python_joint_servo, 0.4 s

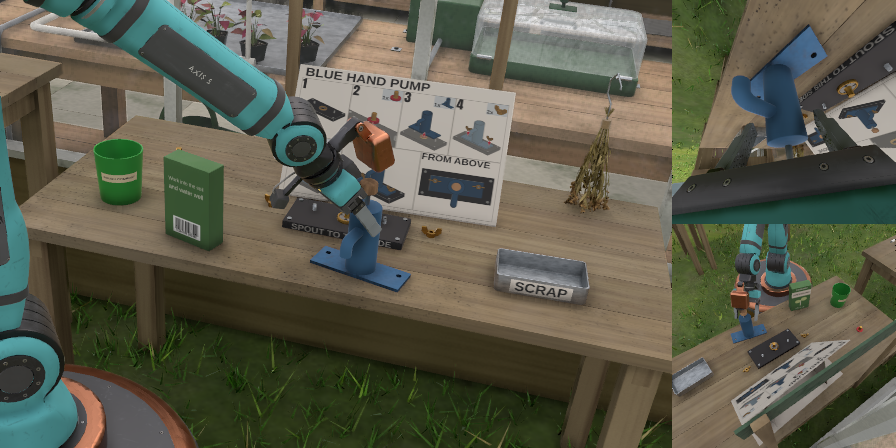R joints 57 -6 135 14 14 -19, 390 -473 749, 38 -47 -79, 77 63 0, 80. Camera -863 -533 1437, 87 7 -49, 12 -99 8
arm.servo_j([0.987, -0.106, 2.353, 0.253, 0.250, -0.327])
arm.gripper.move(0.080)

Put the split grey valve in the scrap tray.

arm.servo_j([0.972, -0.204, 2.326, -0.015, 0.384, 0.026])
